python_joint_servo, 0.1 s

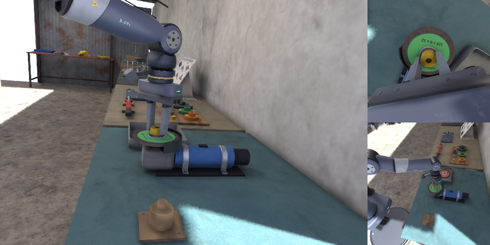R joints -37 49 53 0 77 165, 523 351 117, 0 0 -100, -79 62 0, 34. Torso joints 491. Camera 532 -298 320, 9 96 -27, 99 -6 10
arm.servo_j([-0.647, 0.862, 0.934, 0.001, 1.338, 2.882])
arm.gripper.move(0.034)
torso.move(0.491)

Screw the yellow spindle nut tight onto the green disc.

arm.servo_j([-0.647, 0.863, 0.932, 0.002, 1.340, 2.812])
arm.gripper.move(0.049)
